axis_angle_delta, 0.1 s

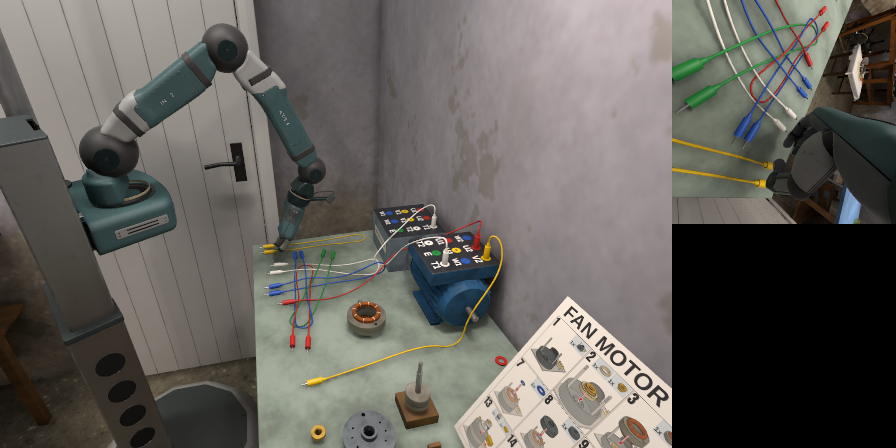R 407 -109 54, 0 60 -80, -79 -49 -37, 12, tips 18 28 106, 18 66 108, 6 43 74. Base. Camera -112 -967 657, 56 67 -49, 75 -66 -3

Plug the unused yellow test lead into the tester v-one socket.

position: -1.2 2.5 -1.0; rotation: -0.34 0.82 -0.47 9.6; gripper: 1.2; thumb: 0.0 0.0 0.1; index: 0.0 0.0 0.0; middle: 0.0 0.0 0.0
base: 0.0 0.0 0.0
